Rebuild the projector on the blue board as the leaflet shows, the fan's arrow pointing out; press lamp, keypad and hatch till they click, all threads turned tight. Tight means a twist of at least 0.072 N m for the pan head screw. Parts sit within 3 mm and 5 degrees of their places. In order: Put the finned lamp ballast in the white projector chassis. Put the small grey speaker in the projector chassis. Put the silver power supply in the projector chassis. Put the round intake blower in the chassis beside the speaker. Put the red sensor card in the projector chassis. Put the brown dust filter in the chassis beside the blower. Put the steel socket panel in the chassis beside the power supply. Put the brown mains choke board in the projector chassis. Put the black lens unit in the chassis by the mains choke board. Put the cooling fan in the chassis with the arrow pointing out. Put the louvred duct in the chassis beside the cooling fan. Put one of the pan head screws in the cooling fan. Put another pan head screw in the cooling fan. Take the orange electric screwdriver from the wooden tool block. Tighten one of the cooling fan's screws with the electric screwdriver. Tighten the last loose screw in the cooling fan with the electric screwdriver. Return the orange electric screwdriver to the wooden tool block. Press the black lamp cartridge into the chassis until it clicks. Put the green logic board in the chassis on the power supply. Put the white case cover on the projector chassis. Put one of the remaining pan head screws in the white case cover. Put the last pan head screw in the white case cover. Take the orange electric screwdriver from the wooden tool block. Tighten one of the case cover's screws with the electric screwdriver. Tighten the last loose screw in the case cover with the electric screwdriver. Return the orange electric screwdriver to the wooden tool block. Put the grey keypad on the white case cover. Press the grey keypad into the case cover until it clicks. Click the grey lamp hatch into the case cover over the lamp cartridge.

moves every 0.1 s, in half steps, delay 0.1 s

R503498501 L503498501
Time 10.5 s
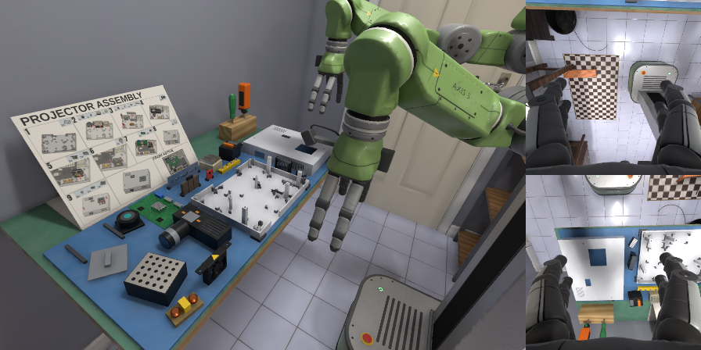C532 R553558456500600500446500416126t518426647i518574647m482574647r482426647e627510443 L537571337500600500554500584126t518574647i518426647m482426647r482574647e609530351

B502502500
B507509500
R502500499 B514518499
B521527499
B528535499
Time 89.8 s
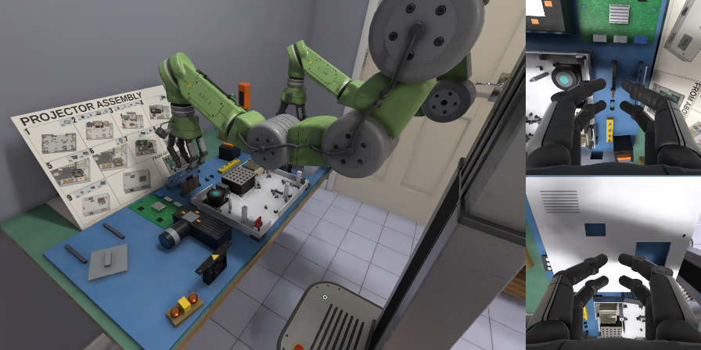C532 R531592490499600500586501449014t518485646i518515646m482516646r482485646e587549440 L450597417500600500415500553020t518518647i518482647m482482647r482518646e510555372

L501532497
R501498497 L501542497501502502500
L501544497
L501538497500502500500
L501524497
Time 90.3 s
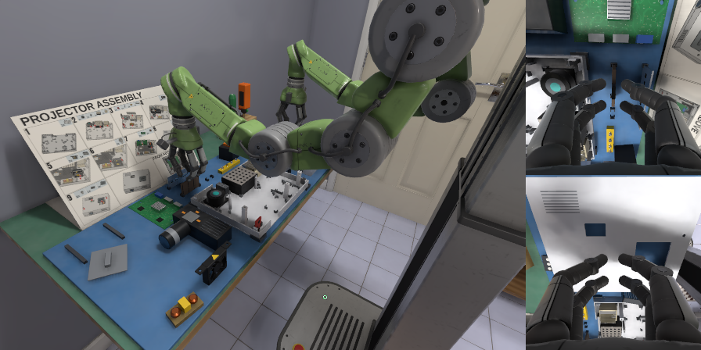C532 R531592490499600500586501449014t518485646i518515646m482516646r482485646e587549440 L450607417500600500416500554020t518518647i518482647m482482647r482518646e511560371

L501514497
hold
hold
hold
hold
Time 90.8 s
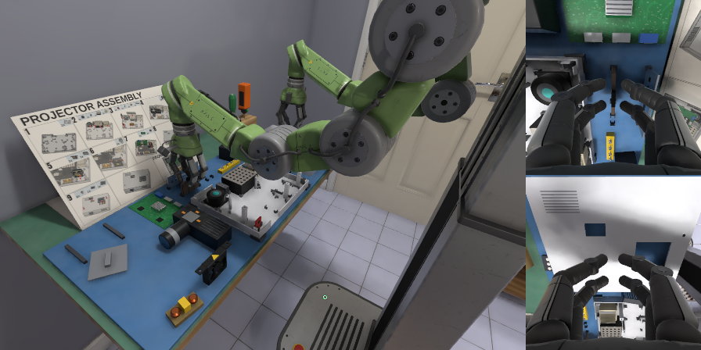C532 R531592490499600500586501449014t518485646i518515646m482516646r482485646e587549440 L450610417500600500416500555020t518518647i518482647m482482647r482518646e511560371

Lt500495500i500505500m500505500r500495500
hold
Lt500495500i500505500m500505500r500495500
Lt500495500i500505500m500505500r500495500
Lt500495500i500505500m500505500r500495500
Lt500495500i500505500m500505500r500495500
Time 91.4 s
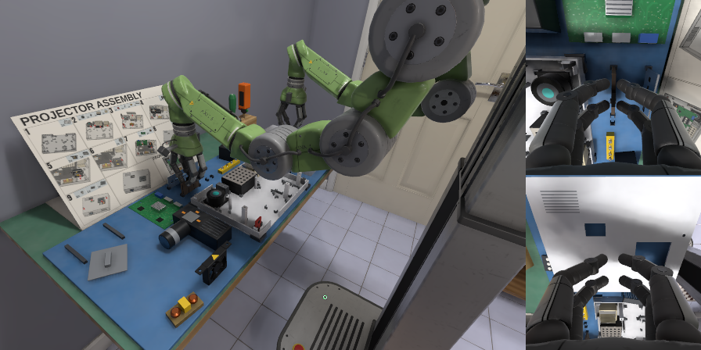C532 R531592490499600500586501449014t518485646i518515646m482516646r482485646e587549440 L450610417500600500416500555004t518510647i518489647m482490647r482511647e511560371

Lt500495500i500506500m500506500r500495500
Lt500499499i500503499m500502499r500498499
Lt500495497i500509496m500508496r500492496
Lt500490495i500515493m500514493r500486493
Lt500488494i500517491m500517491r500484492
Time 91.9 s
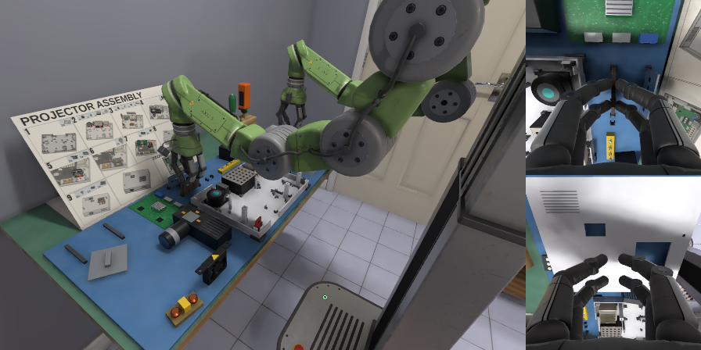C532 R531592490499600500586501449014t518485646i518515646m482516646r482485646e587549440 L450610417500600500416500555001t518509646i518491647m482491647r482509646e511560371

Li500516492m500516492
L502492496502498499500
L504482495502496499500
L508468490500484500500e503496498
L516454480500466500500e506496494
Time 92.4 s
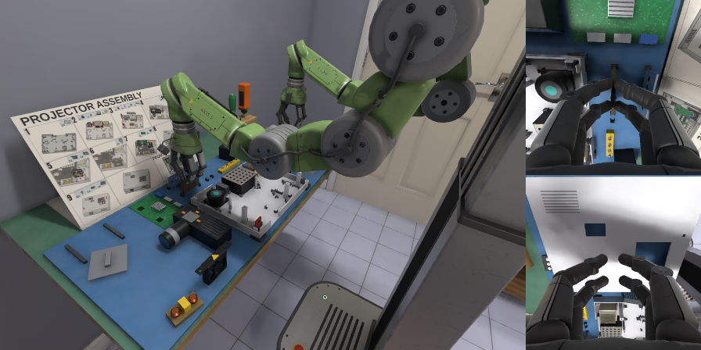C532 R531592490499600500586501449014t518485646i518515646m482516646r482485646e587549440 L450606416500600500413500550001t518508646i518491647m482492646r482508646e511560370

L523450470500448500500
L530456461500432500500
L535472455499422498500
L537488454499418498500
L535498455501418497500
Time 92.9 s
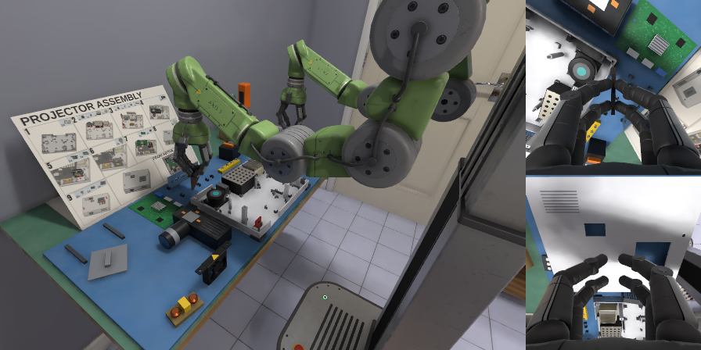C532 R531592490499600500586501449014t518485646i518515646m482516646r482485646e587549440 L458597407499600500400499491001t518508646i518491647m482492646r482508646e519558363

L534502454501418497500
L534504454498420497500
L535504455498420497500
L531508460501428497500
L524518467500444500500
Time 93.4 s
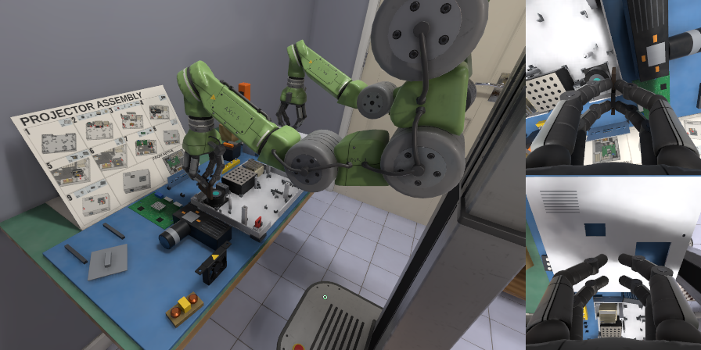C532 R531592490499600500586500449014t518485646i518515646m482516646r482485646e587549440 L467598395500600500432500427001t518508646i518491647m482492646r482508646e530556355

L516524480499464498500
L508526490499482498500
L502520496
hold
hold
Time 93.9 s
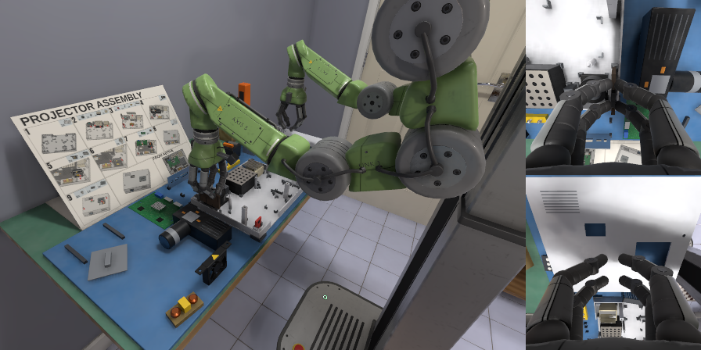C532 R531592490499600500586501449014t518485646i518515646m482516646r482485646e587549440 L469603393500600500446500416001t518508646i518491647m482492646r482508646e532558353

hold
hold
L501502497502502499500
L498506497
L498510497503502501500
L499516496503502501500
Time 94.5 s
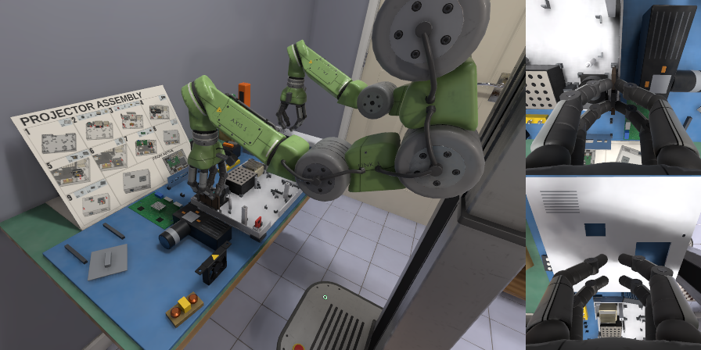C532 R531592490499600500586501449014t518485646i518515646m482516646r482485646e587549440 L469604393501600501445501417001t518508646i518491647m482492646r482508646e532559352

L499520496
L501522497
L499518498
L500510500
hold
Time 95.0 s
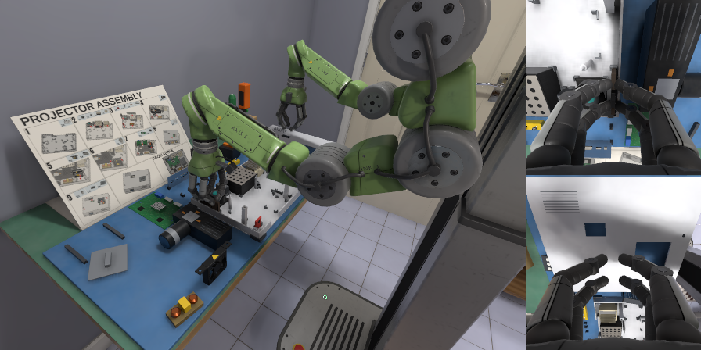C532 R531592490499600500586501449014t518485646i518515646m482516646r482485646e587549440 L469609393501600501444502417001t518508646i518491646m482492646r482508646e533561352

L501502497
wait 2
Lt500492497i500513494m500512495r500489495
Lt500497499i500504498m500504498r500496498
Lt500501500i500499500m500499500r500501500
Lt500501500i500499500m500499500r500501500
Lt500502500i500499500m500499500r500502500
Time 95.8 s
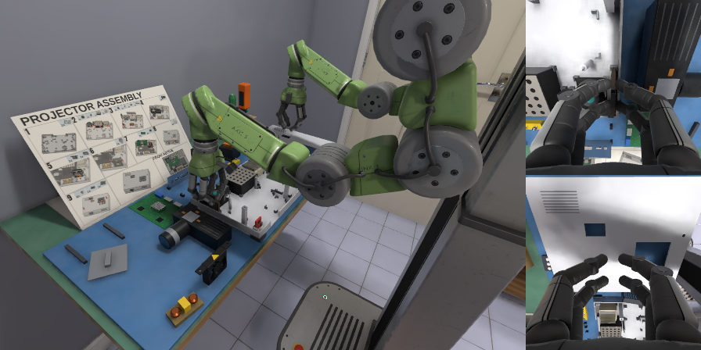C532 R531592490499600500586501449014t518485646i518515646m482516646r482485646e587549440 L469609393501600501444502417004t518510646i518490647m482490646r482510646e533561352

Lt500502500i500498500m500498500r500502500
Lt500506500i500494500m500494500r500506500
Lt500506500i500494500m500494500
hold
hold
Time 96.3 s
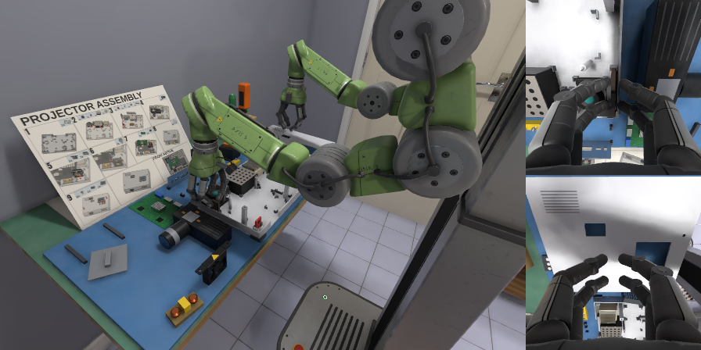C532 R531592490499600500586501449014t518485646i518515646m482516646r482485646e587549440 L469609393501600501444501417016t518516646i518484647m482484646r482516646e533561352

hold
L501494497
L501484497
L501466497
L502452499
L502454499
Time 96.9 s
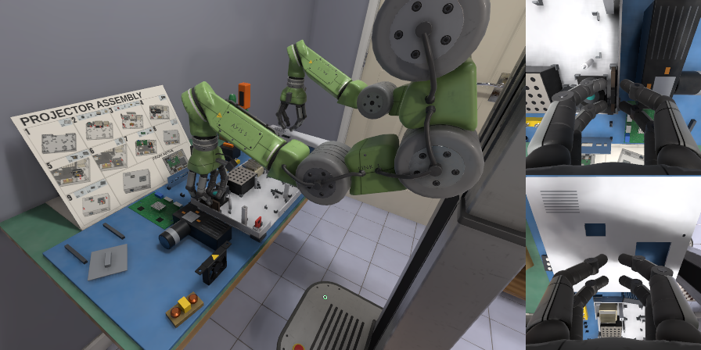C532 R531592490499600500586501449014t518485646i518515646m482516646r482485646e587549440 L469604393500600502444501417018t518517646i518483647m482483647r482516646e533558352

L501464497
L501480497
hold
hold
hold
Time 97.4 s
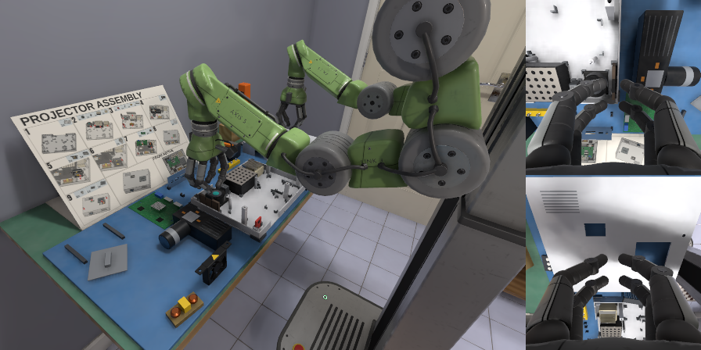C532 R531592490499600500586501449014t518485646i518515646m482516646r482485646e587549440 L469598393500600501444501417018t518517646i518483647m482483647r482516646e532555353

hold
L494500506502490499500
L486500519502476499500
L474500534500456500500
L464498550498438501500
L458498559500428500500
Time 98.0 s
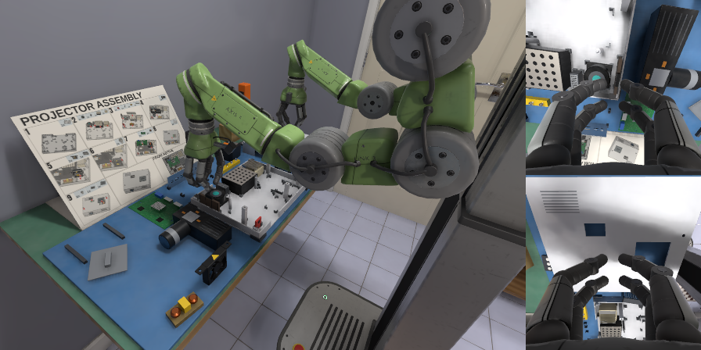C532 R531592490499600500586501449014t518485646i518515646m482516646r482485646e587549440 L465598398501600501465502406018t518517646i518483647m482483647r482516646e526552358

L455498563500424500500
L455498563500422500500
L455496566501422502500
L454496564501422502500
L455496563501422502500
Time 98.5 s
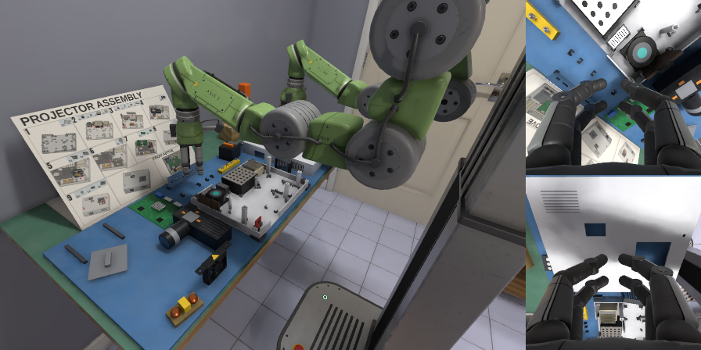C532 R531592490499600500586501449014t518485646i518515646m482516646r482485646e587549440 L451598418501600500541500409018t518517646i518483647m482483647r482516646e512543371

L457496562501424502500
L461498557501430502500
L470496541501448502500
Re497498502 L480496525501466502500e478492524
L492498510502484503500
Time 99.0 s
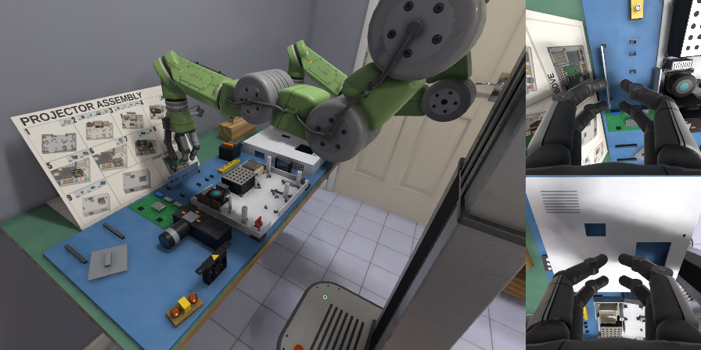C532 R531592490499600500586501449014t518485646i518515646m482516646r482485646e587549440 L442598430502600500581498442018t518517646i518483647m482483647r482516646e501534382

hold
L501496497501500502500
hold
hold
L499508498
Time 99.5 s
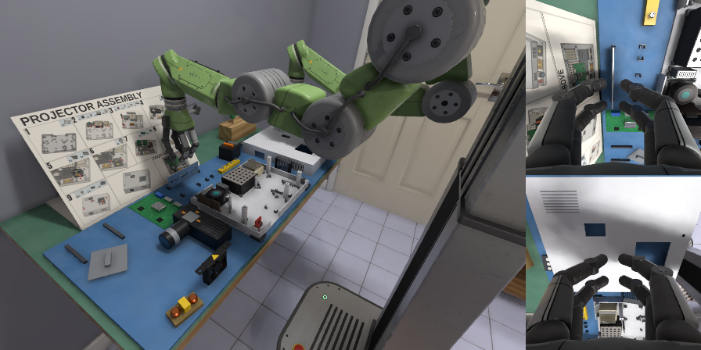C532 R531592490499600500586501449014t518485646i518515646m482516646r482485646e587549440 L442598431500600500584500445018t518517646i518483647m482483647r482516646e501535382

L499518498
L501532497
L501544497
L501544497501498502500
L501536497
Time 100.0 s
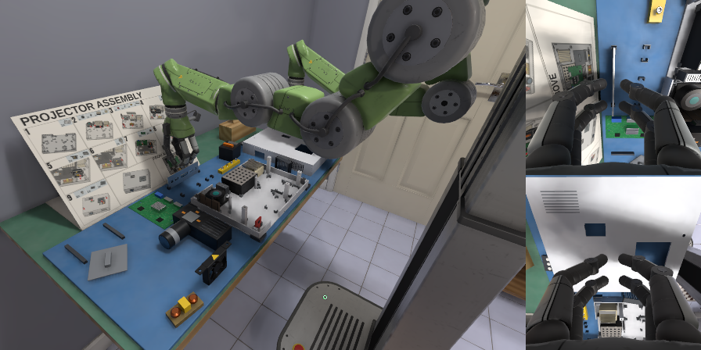C532 R531592490499600500586501449014t518485646i518515646m482516646r482485646e587549440 L441606431501600500584500445018t518517646i518483647m482483647r482516646e501538382

L502524496
L503512498
L502504499
hold
hold
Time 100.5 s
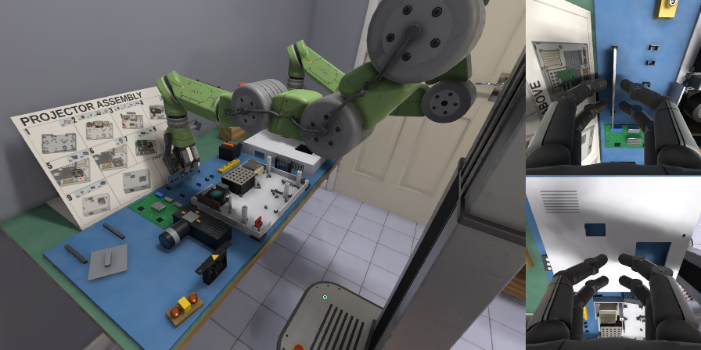C532 R531592490499600500586501449014t518485646i518515646m482516646r482485646e587549440 L441611432500600500584500446018t518517646i518483647m482483647r482516646e501540382

L502500496
Lt500498500i500503500m500503500r500498500
Lt500495500i500505500m500505500r500496500
Li500505500
Lt500495500i500505500m500505500r500496500
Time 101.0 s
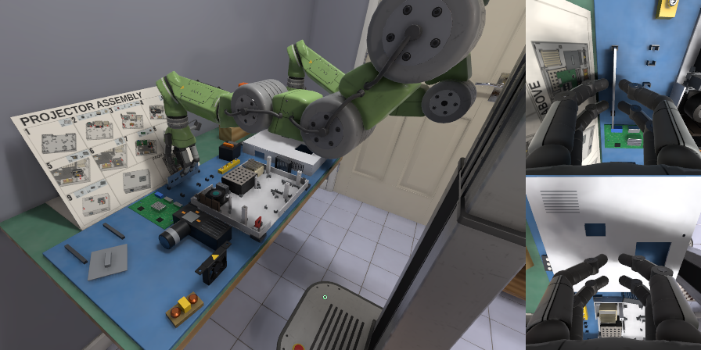C532 R531592490499600500586501449014t518485646i518515646m482516646r482485646e587549440 L441611431500600500584500446010t518513646i518487647m482487647r482514646e501540382

Lt500496500i500505500m500505500r500496500
Lt500496500i500505500m500505500r500496500
Lt500495500i500505500m500505500r500496500
Lt501500500i500505500m500505500r500496500
Li500501499m500500499r500495500
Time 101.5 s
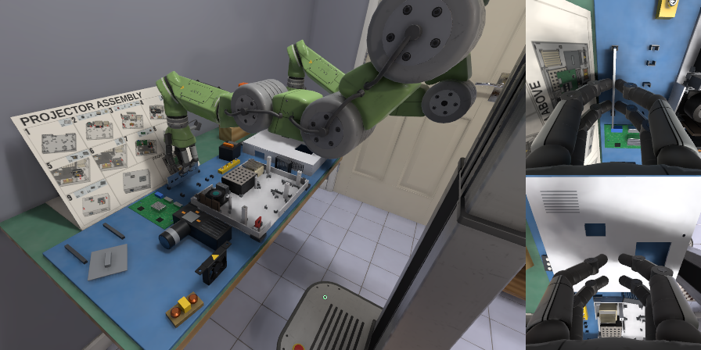C532 R531592490499600500586501449014t518485646i518515646m482516646r482485646e587549440 L441611432500600500584500446000t518508647i518492648m482492647r482509647e501540382

Lt500496499i500505498m500505498r500497499
Lt499491496i500510495m500510495r500491495
Lt500488495i500517492m500517492r500485492
L501496497t500488494i500518491m500518491r500484492
L503488498
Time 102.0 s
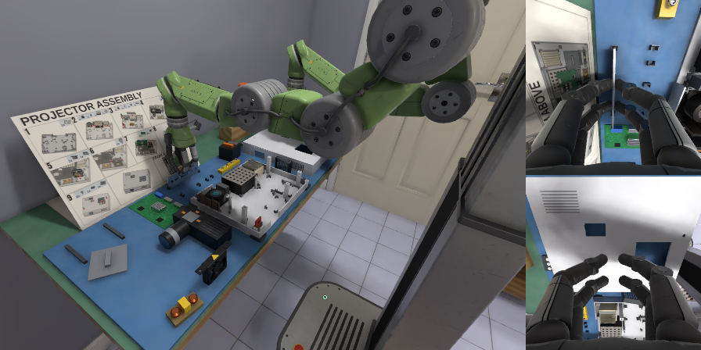C532 R531592490499600500586501449014t518485646i518515646m482516646r482485646e587549440 L441610431500600500584500446000t519507646i518493647m482494646r482507646e501540382

L511476495
L534464494
L559458495
L588460495
L607464494
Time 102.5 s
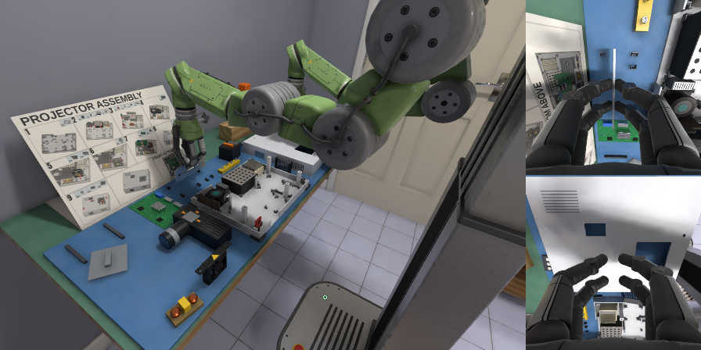C532 R531592490499600500586500449014t518485646i518515646m482516646r482485646e587549440 L453602431499600501584501446000t519507646i518493647m482494646r482507646e511541378

L611472494e570510471
L601482493e559512473
L575504494
L546524496
L521530498
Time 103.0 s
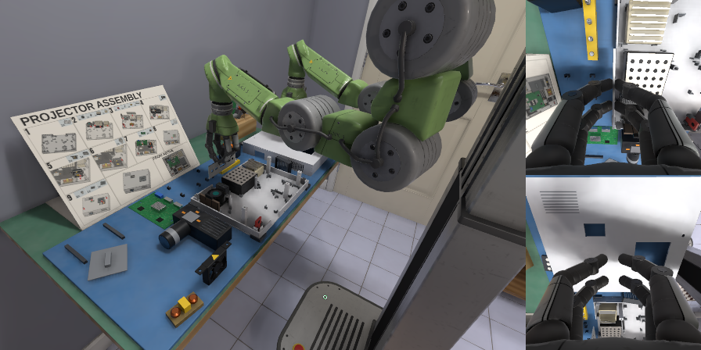C532 R531592490499600500586501449014t518485646i518515646m482516646r482485646e587548440 L476601430499600501584501446000t519507646i518493647m482494646r482507646e525544371

L508524497
L502512496
hold
hold
L501502497
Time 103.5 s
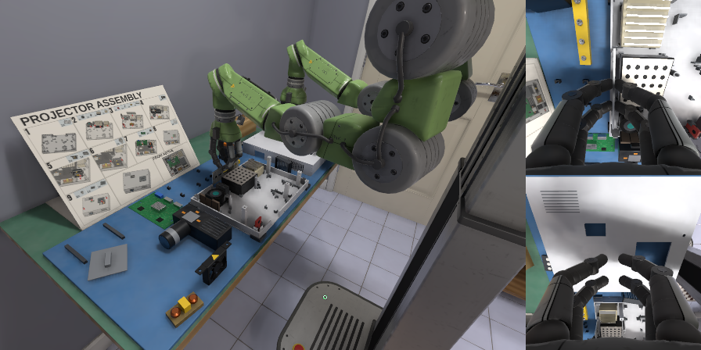C532 R531592490499600500586501449014t518485646i518515646m482516646r482485646e587548440 L476604430500600500584500446000t519507646i518493647m482494646r482507646e526546370

L501504497
L501508497503502501500
L501512497
L501512494
L502508496501500502500
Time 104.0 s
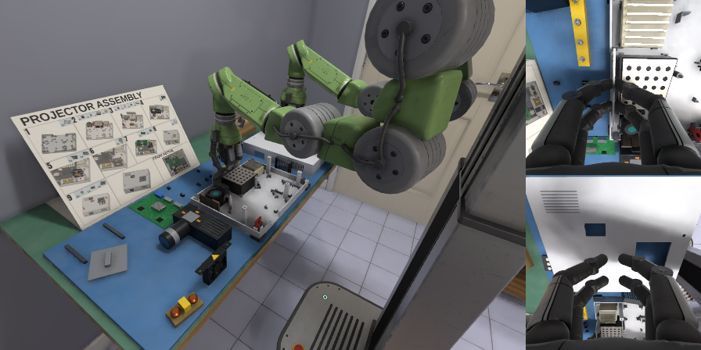C532 R531592490499600500586501449014t518485646i518515646m482516646r482485646e587548440 L476606430500600501584501445000t519507646i518493647m482494646r482507646e526547370

hold
L501500497r500486493
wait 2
Lt500491496i500514493m500513494r500489495
Lt500497499i500505498m500504498r500496499
Lt500501500i500499500m500499500r500501500
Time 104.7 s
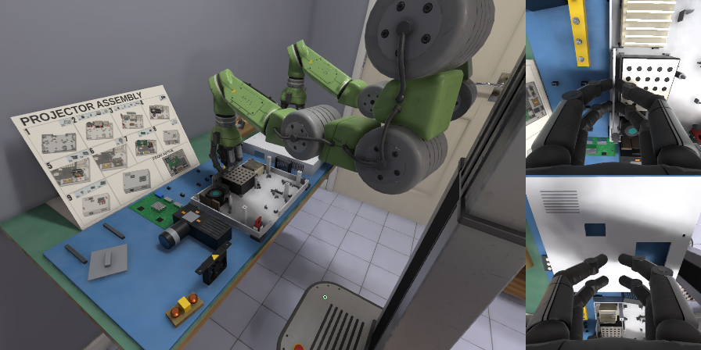C532 R531592490499600500586501449014t518485646i518515646m482516646r482485646e587548440 L476607430499600502584502445000t519507647i518493647m482494646r482508646e526548369

Lt500501500i500499500m500499500r500501500
Lt500502500i500498500m500499500r500502500
Lt500502500i500498500m500498500r500502500
Lt500506500i500494500m500494500r500505500
Lt500509500i500494500m500493500r500505500
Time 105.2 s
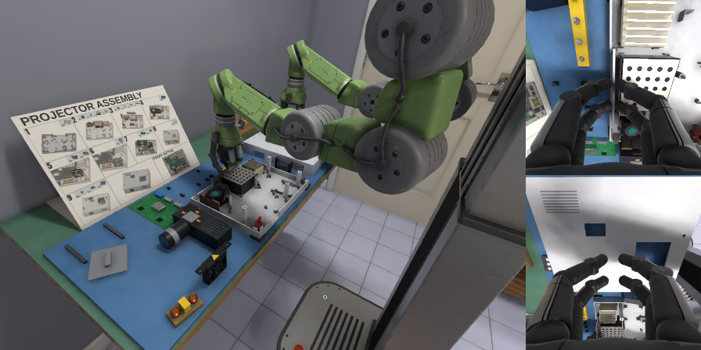C532 R531592490499600500586501449014t518485646i518515646m482516646r482485646e587548440 L476607430499600502584502445005t519511646i518489647m482490647r482511647e526548369

Lt500508500
Lt500507500r500503500
hold
L501494497r500503501
L501484497i500501499m500501499r500501500
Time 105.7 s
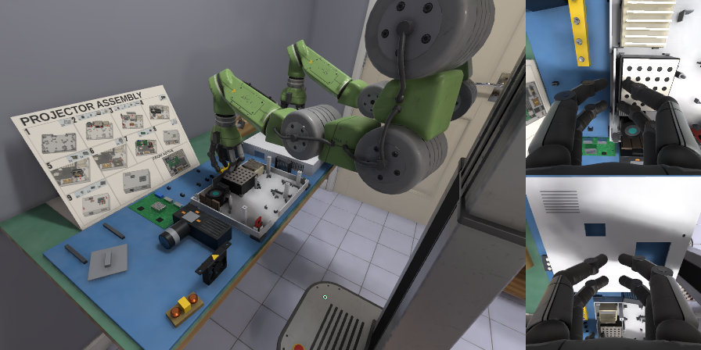C532 R531592490499600500586501449014t518485646i518515646m482516646r482485646e587548440 L476606430499600502584502445019t519520646i518485647m482484647r482515646e526547369

L501466497t500496499i500506497m500507497r500494498
L502450496t500491497i500512495m500512495r500487495
L503452498t500497501i500498501m500498501r500502501
L501464497t500500501i500500501m500500501r500500501
L499482498t500502502i500492503m500493503r500508503
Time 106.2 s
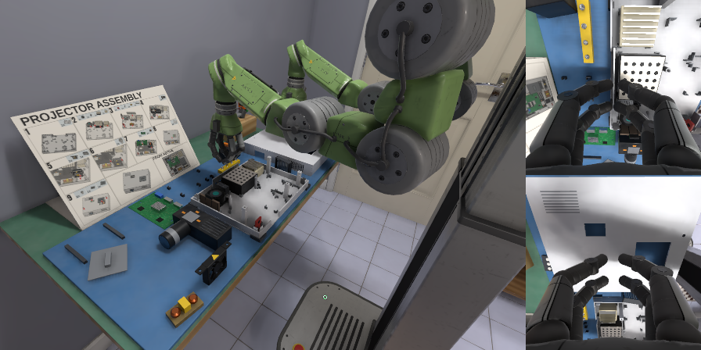C532 R531592490499600500586501449014t518485646i518515646m482516646r482485646e587548440 L476596430499600502584502445010t519515646i518489646m482489645r482511646e526543370

hold
Lm500496501
hold
L502498496 B499500500
B492500500
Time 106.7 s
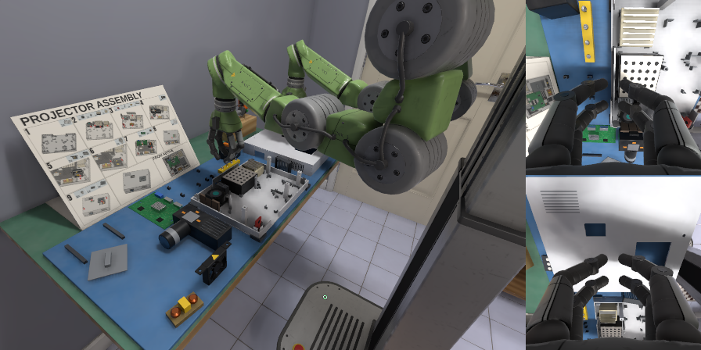C532 R531592490499600500586501449014t518485646i518515646m482516646r482485646e587548440 L476596430499600502584502445015t519516647i518484647m482485647r482516647e526542370

B478500500
B463500501
B451500501
B444500501
B443500500
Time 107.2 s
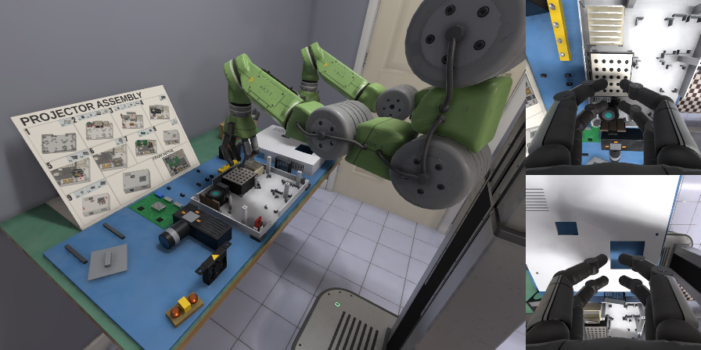C532 R551591477499600500586501449014t518485646i518515646m482516646r482485646e605548428 L496595416499600502584502445015t519516647i518484647m482484647r482516647e544542358

B447501501
B457501501
B469501500
B485501499
hold
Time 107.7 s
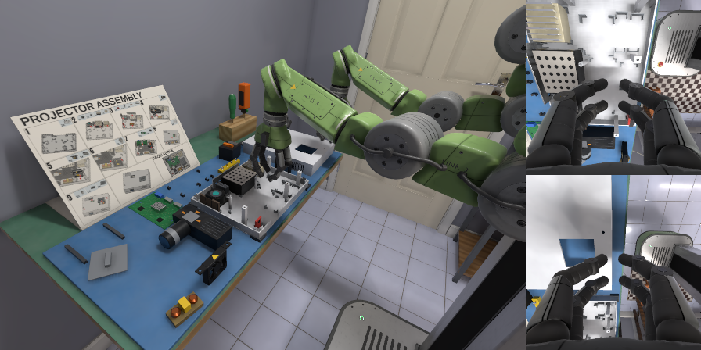C532 R565591467499600500586501449014t518485646i518515646m482516646r482485646e620548417 L510595406499600502584502446015t519516647i518484647m482484647r482516647e560542347

hold
hold
hold
hold
hold
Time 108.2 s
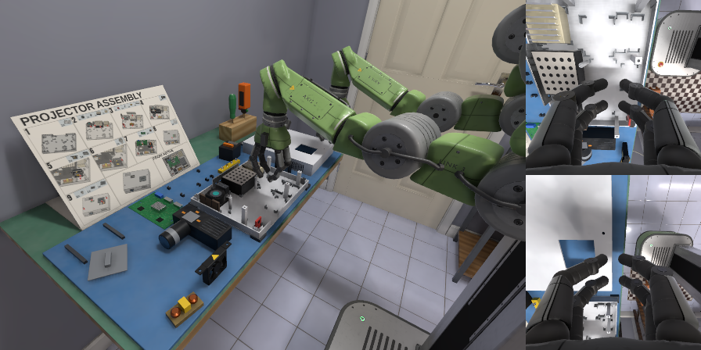C532 R564592468499600500586501449014t518485646i518515646m482516646r482485646e620548417 L509595407499600502584502445015t519516647i518484647m482484647r482516647e560542347

hold
hold
L493502483t500504500i500497500m500496500r500503500
L485502462500502500500t500509500i500491500m500491500r500509500
L470504432500504500500t500510500i500489500m500489500r500511500
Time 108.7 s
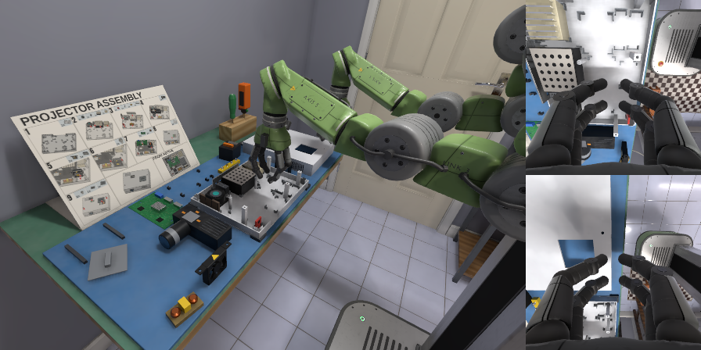C532 R564592468499600500586501449014t518485646i518515646m482516646r482485646e620548417 L507596402499600502583502445027t519522647i518479647m482479647r482521647e560543345

Re499498503 L456506407500504500500t500507500e498524463
L449508393500506500500
L445506387497506499500
L445502387497506499500
L445502387498506501500
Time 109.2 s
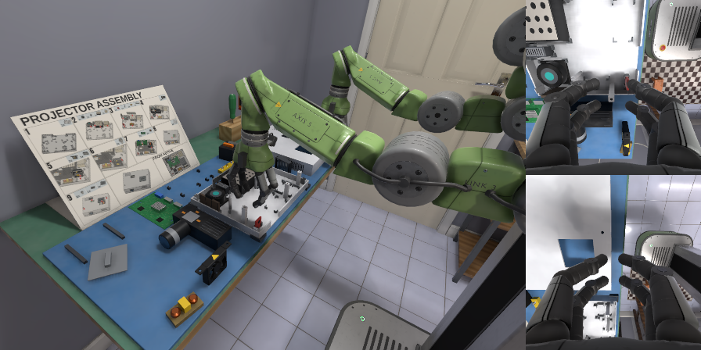C532 R564592468499600500586501449014t518485646i518515646m482516646r482485646e620548417 L494597377500600502581501441038t519527647i518473647m482473647r482527647e559547334

L446504385498506501500
L446506385497506499500
L444506386497506499500
L445508387498506501500
L445508387498506501500
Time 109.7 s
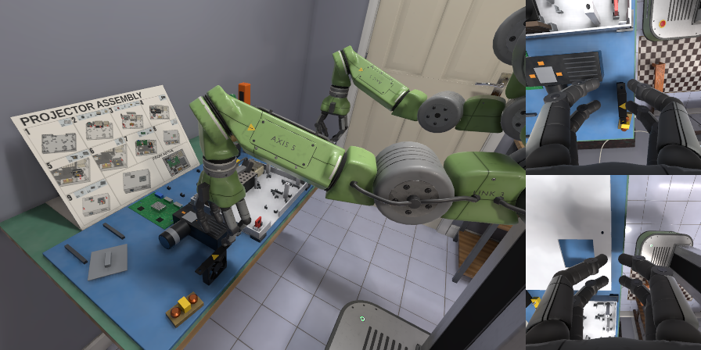C532 R564592468499600500586501449014t518485646i518515646m482516646r482485646e620548417 L480599346500600501577501436038t519527647i518473647m482473647r482527647e553549326

L445510387498506501500
L446512392498504501500
L451514400498504501500
L464512423498504501500
L477510450
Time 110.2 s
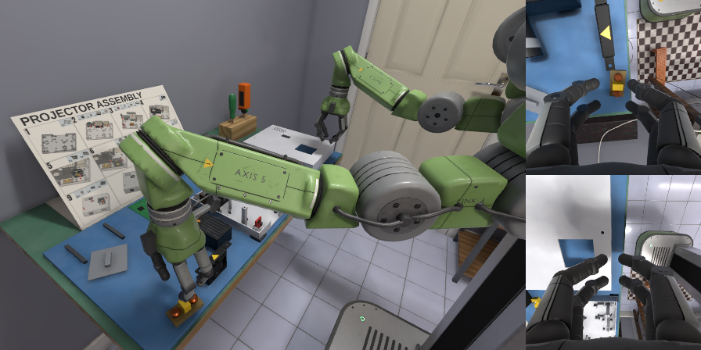C532 R564592468499600500586501449014t518485646i518515646m482516646r482485646e620548417 L466602319501600501574500433038t519527647i518473647m482473647r482527647e543549319

L487504477
hold
hold
L502502499
hold
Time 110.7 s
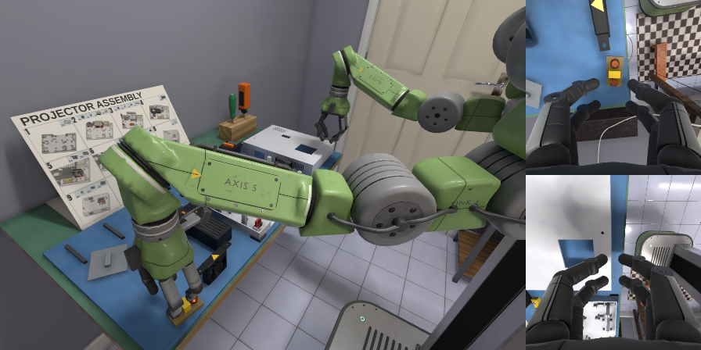C532 R564592468499600500586501449014t518485646i518515646m482516646r482485646e620548417 L466603318500600500574500433038t519527647i518473647m482473647r482527647e542549318

hold
hold
L501502497
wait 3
L502508499500502500500
L502518499
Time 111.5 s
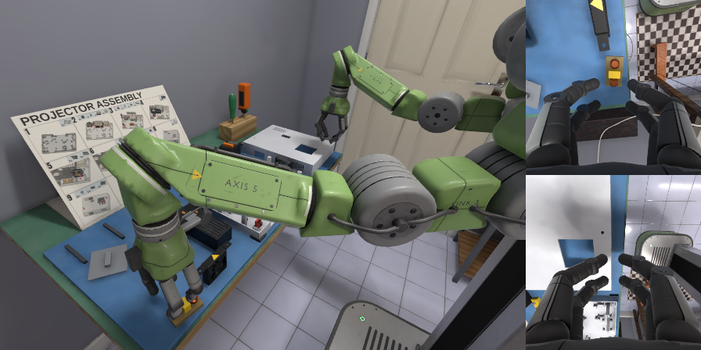C532 R564592468499600500586501449014t518485646i518515646m482516646r482485646e620548417 L466603318500600500574500432038t519527647i518473647m482473647r482527647e542549318

L501532497498502501500
L499542496
L501544497
L501536497
L501524497
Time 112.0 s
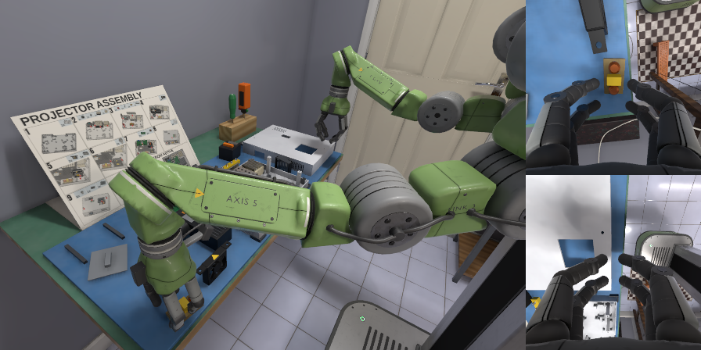C532 R564592468499600500586501449014t518485646i518515646m482516646r482485646e620548417 L466613317500600499573499432038t519527647i518473647m482473647r482527647e542554318

L502514496
hold
hold
L499500498
hold
Lt500497500i500504500m500503500r500496500
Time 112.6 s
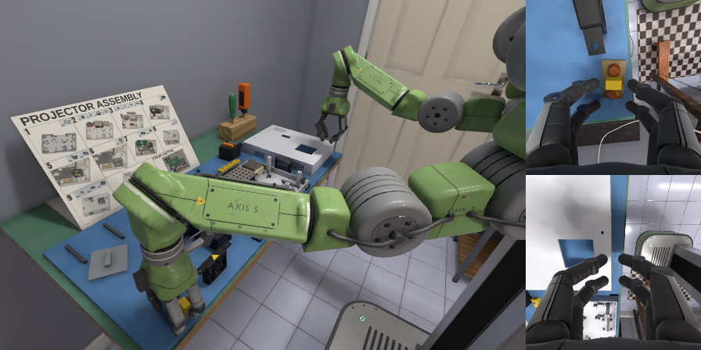C532 R564592468499600500586501449014t518485646i518515646m482516646r482485646e620548417 L466615317500600499573500432038t519527647i518473647m482473647r482527647e543554318

Lt500491500i500509500m500509500r500491500
Lt500493500i500507500m500507500r500493500
Lt500495499i500508498m500507498r500493498
Lt500498500i500503500m500502500r500497500
Lt500495500i500505500m500505500r500495500
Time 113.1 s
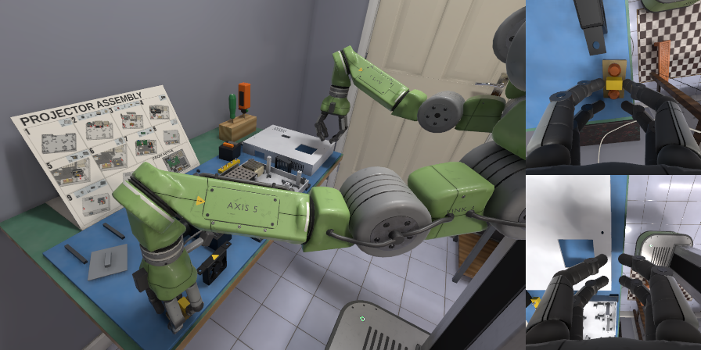C532 R564592468499600500586501449014t518485646i518515646m482516646r482485646e620548417 L466615317500600499573500432021t519519646i518482646m482481646r482519646e543554318

Lt500501500
Lt500498499i500503499m500502499r500498499
Lt500494497i500509496m500506497r500493497
Lt500488496i500514494m500511495r500488495
L501498497t500487496i500515494m500513495r500487495
